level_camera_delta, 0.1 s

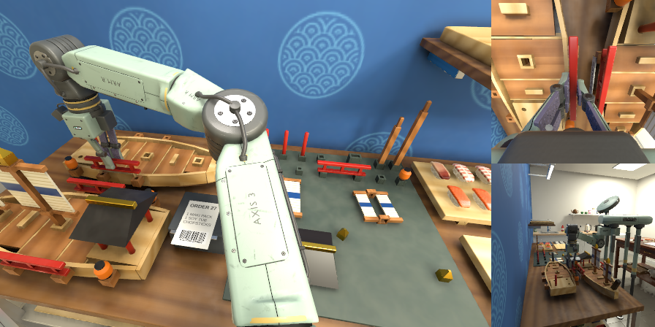R -339 377 459, 0 100 0, -16 0 -99, 10. Base. Head 29 40. Camera 498, 0 65 76, 100 0 0

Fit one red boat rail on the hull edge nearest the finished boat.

R500505500501500500490 B500500500 E500500
